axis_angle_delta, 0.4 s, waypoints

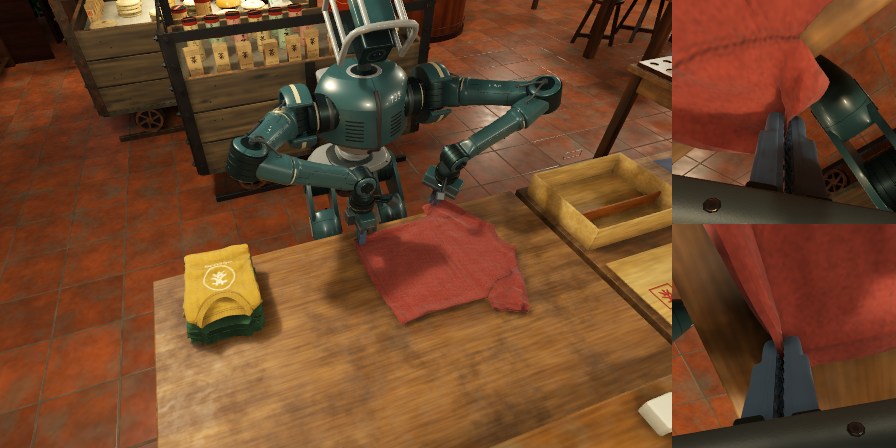R 330 -116 824, 1 0 -100, 100 -1 1, 3. L 244 166 822, -28 0 -96, -74 -64 21, 4. Base. Camera 1132 -439 1691, -70 22 -68, 31 95 -2

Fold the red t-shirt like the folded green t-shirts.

right position: -1.2 0.0 0.0; rotation: 0.07 0.99 0.14 0.1; gripper: 0.4
left position: -1.3 0.1 0.0; rotation: -0.11 0.88 -0.47 2.1; gripper: 0.4
base: 0.0 0.0 0.0
